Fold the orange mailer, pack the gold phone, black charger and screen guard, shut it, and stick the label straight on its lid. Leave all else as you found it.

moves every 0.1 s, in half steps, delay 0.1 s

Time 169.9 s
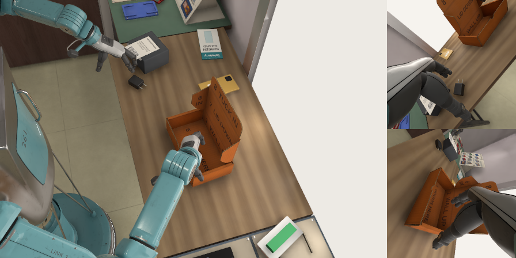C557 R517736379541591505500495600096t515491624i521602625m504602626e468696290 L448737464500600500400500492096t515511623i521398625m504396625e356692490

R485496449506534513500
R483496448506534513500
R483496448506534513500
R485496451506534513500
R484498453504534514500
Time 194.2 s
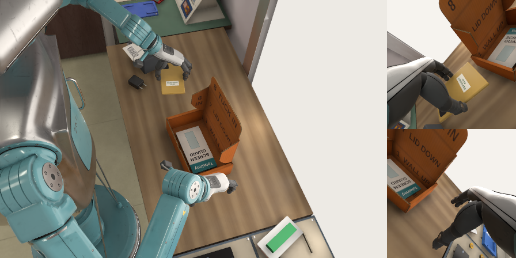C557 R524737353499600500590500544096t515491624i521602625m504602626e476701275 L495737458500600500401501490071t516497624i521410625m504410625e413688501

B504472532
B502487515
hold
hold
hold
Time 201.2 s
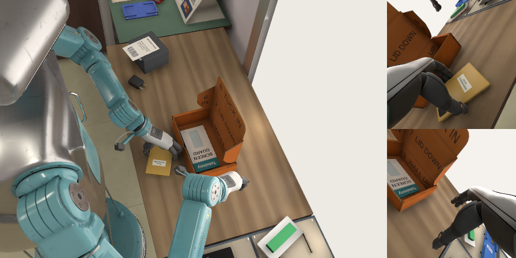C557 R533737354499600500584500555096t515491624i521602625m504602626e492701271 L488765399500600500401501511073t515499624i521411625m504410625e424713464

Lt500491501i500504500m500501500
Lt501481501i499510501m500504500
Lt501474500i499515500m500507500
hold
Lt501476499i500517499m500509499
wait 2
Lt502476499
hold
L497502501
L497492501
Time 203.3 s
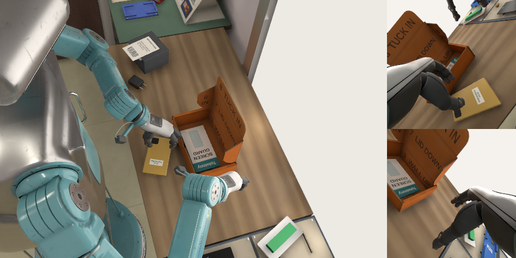C557 R533737354499600500584500555096t515491624i521602625m504602626e492701271 L488747398500600500400500496051t515486624i521420625m504420625e430712462

L500500500
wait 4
L500502500
L496512501500506500500t500506500i500494500m500494500
L493524502500514500500t500512500i500488500m500489500
L491530503500518500500t500516500i500485500m500484500
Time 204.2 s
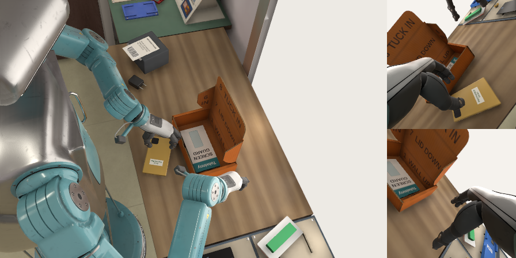C557 R533737354499600500584500555096t515491624i521602625m504602626e492701271 L488748398500600500400500498053t515487624i521419625m504419625e429712462

L491532501501516498500t500514500i500488500m500487500
L493530502499514497500i500493500
L493528502498512499500
L496526501500508500500
L498524499500504500500
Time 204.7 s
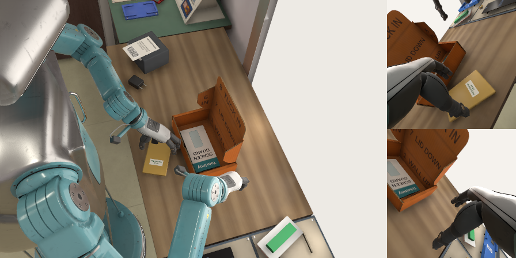C557 R533737354499600500584500555096t515491624i521602625m504602626e492701271 L486756399501600500401501511088t515505624i521402625m504402625e425711466

L500520500500502500500
L499520502
L500522500
L500524500
L500526500
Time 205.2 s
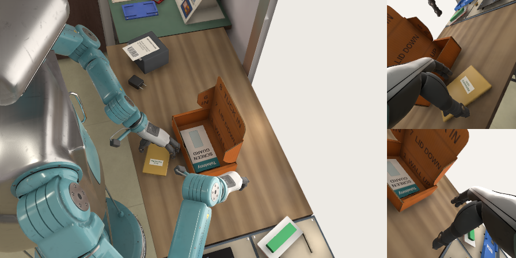C557 R533737354499600500584500555096t515491624i521602625m504602626e492701271 L485762399501600500401501514088t515505624i521402625m504402625e423712466

L500524500e498500499
L500514500
hold
hold
Lm500498501
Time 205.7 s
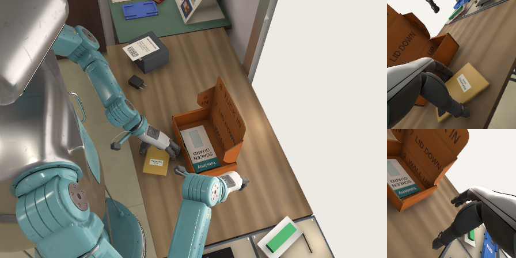C557 R533737354499600500584500555096t515491624i521602625m504602626e492701271 L486765399502600500401502514088t515505624i521402625m504403625e422713465

Lt500496500i500503500m500503501
Lt500491500i500509500m500509500
Lt500487500i500512500m500513500
L497508501t500486500i500512500
Lt500485501i500500501m500511501
Lt500492501i500503500m500500501
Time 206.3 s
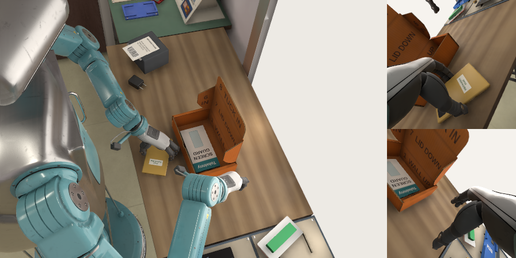C557 R533737354499600500584500555096t515491624i521602625m504602626e492701271 L486765399501600500401501514073t515499624i521411625m504411625e423713465

Lt501487501i500508500m500502500
Lt501482501i500512500m500504500
hold
Lt501481500i499512500m500506500
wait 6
L497504501
L499500502
L499494502
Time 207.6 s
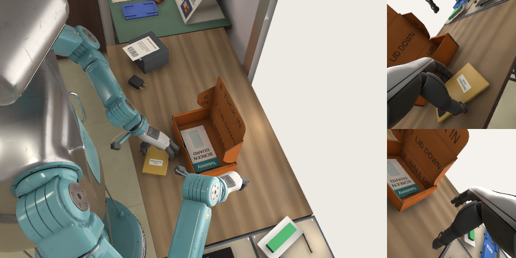C557 R533737354499600500584500555096t515491624i521602625m504602626e492701271 L486765399501600500401501514072t515498624i521411626m504411625e423712465

L499488502
L500480500
L500480500
L500484500
hold
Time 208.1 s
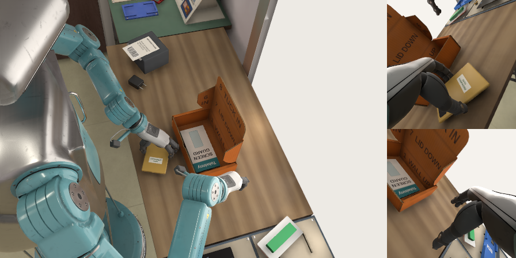C557 R533737354499600500584500555096t515491624i521602625m504602626e492701271 L485762399501600500401501513072t515498624i521411626m504411625e423712466

hold
hold
hold
L500478500
L501456498500498500500
L504442499500490500500
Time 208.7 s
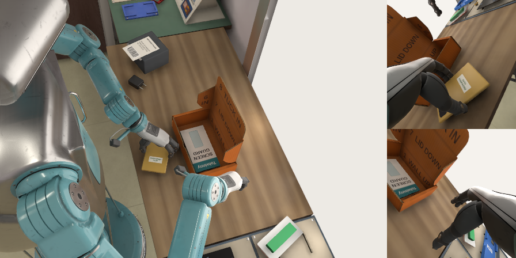C557 R533737354499600500584500555096t515491624i521602625m504602626e492701271 L485760399501600500401501513072t515498624i521412626m504411625e423712466

L507438498500480500500
L511442497500472500500e533504475
L518448497500466500500e539506466
L535460501499462502500e543506459
L555474506499464502500e544502458
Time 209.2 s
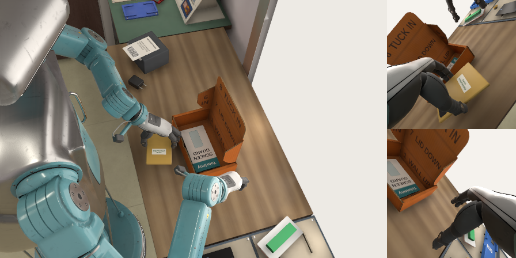C557 R533737354499600500584500555096t515491624i521602625m504602626e492701271 L488745399501600500400501494072t515498624i521412626m504411625e430712462

L572490511502468501500e544496462
L582498514502474501500e542492468
L578504518500482500500e535488476
L572508519501490498500e528488486
L567510520e523486493
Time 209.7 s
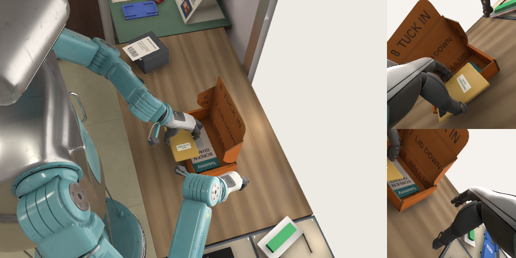C557 R533737354499600500584500555096t515491624i521602625m504602626e492701271 L506743402499600500405499468072t515498624i521412626m504411625e441711452

L561516518t500482500i500512500e521488494
L548526514e513494494
L532540511e503502492
L517552506e494508492
L506556502
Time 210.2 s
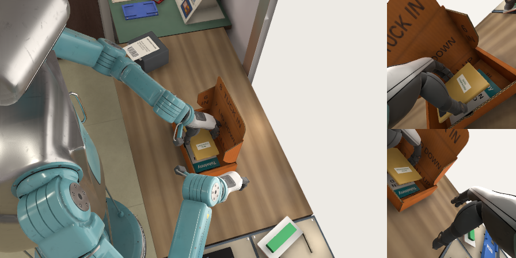C557 R533737354499600500584500555096t515491624i521602625m504602626e492701271 L520750406500600500406500466072t515498624i521412626m504411625e446709450

L498548499
L498532499
L500522500
L500518500
L500510500
